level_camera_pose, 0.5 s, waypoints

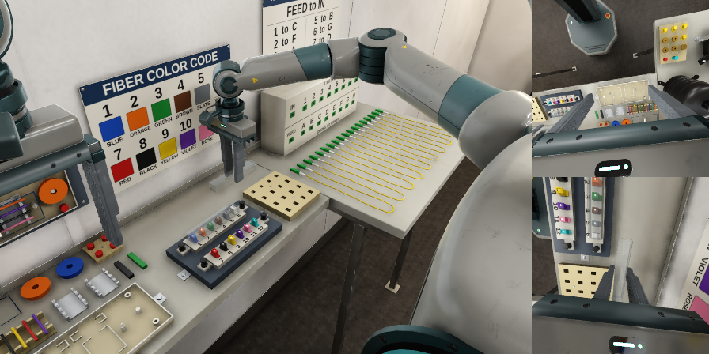R -83 547 814, 0 100 1, -74 0 68, 28. L -230 310 278, 0 100 0, -65 0 -76, 128. Base. Camera 627, 0 56 83, 100 0 0
R479637454500600501426500568028 L442577319500600500435500424128 B500500500

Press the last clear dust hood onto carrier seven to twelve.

R482637416500600500424500565018 L443578319500600500435500424128
